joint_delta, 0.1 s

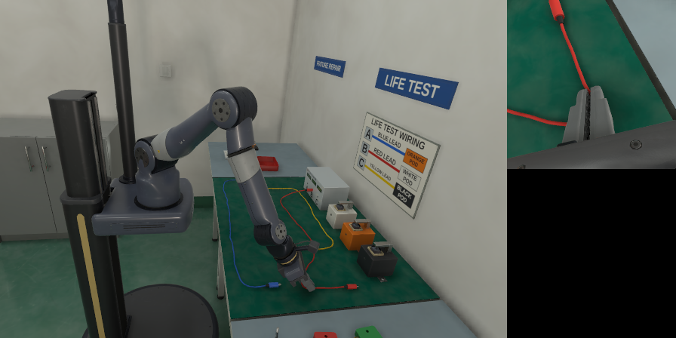R joints 45 61 89 94 20 -124, 513 -338 23, 60 -10 -79, -16 -99 1, 2. Torso joints 544. Base. Camera 184 -938 665, 19 89 -40, 98 -17 8

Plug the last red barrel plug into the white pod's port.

R500500501501500499498 B500500500
